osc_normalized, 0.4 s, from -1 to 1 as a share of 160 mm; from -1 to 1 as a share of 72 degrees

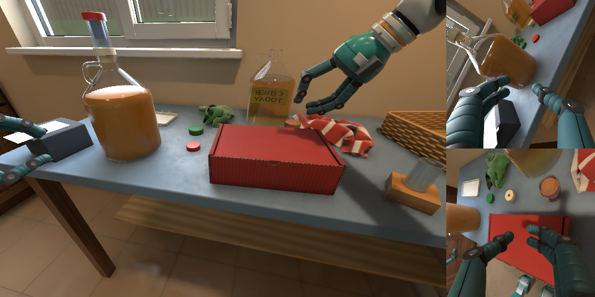R 618 -86 165, 26 55 -79, 18 -84 -51, 20, tips 0 -20 145, 12 18 147, -12 17 146. L 403 426 112, 88 -33 -34, -45 -39 -80, 35, tips 0 27 146, 12 -25 147, -12 -26 147. Base. Head 12 32. Camera 196 19 285, 83 17 -53, 21 -98 0

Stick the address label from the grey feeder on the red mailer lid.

[0.000, 0.000, 0.000, 0.000, 0.000, 0.000, 0.68, 0.000, 0.000, 0.000, 0.000, 0.000, 0.000, 0.000, 0.000, 0.000, -0.007, 0.611, -0.014, 0.200, 0.026, -0.029, 0.44, 0.000, 0.000, 0.000, 0.000, 0.000, 0.000, 0.000, 0.000, 0.000, 0.000, 0.000, 0.000, 0.000, 0.000]
